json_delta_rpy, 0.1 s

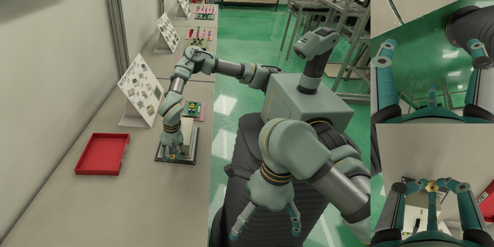R 499 -15 105, 0 0 -100, 92 -39 0, 20, tips 0 -18 146, 16 9 146, -16 9 145. L 299 397 311, 0 0 -100, 0 -100 0, 142, tips 0 82 147, 71 -41 147, -71 -41 147. Base. Camera 504 694 823, -7 -79 -61, -100 7 1

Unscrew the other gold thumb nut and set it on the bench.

{"right": {"position": {"x": 1.8, "y": 11.5, "z": -6.0}, "rotation": {"roll": 0.2, "pitch": 0.1, "yaw": -4.1}, "grip": 0.04}}
